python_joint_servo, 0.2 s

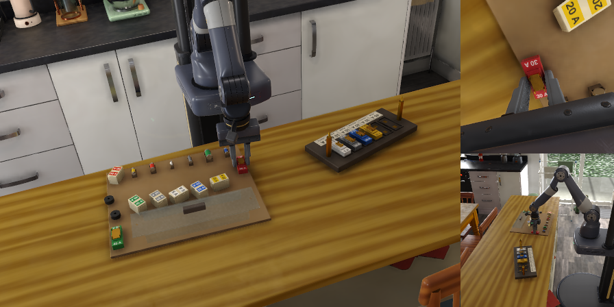R joints 7 45 93 0 42 4, 494 -55 29, 0 -1 -100, -18 -98 1, 25. Torso joints 548. Base. Camera 1523 -341 823, -79 20 -58, 30 95 -9
arm.servo_j([0.125, 0.781, 1.628, -0.008, 0.735, 0.063])
arm.gripper.move(0.025)
torso.move(0.548)
base.move(0.000, 0.000, 0.000)

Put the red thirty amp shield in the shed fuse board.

arm.gripper.move(0.000)
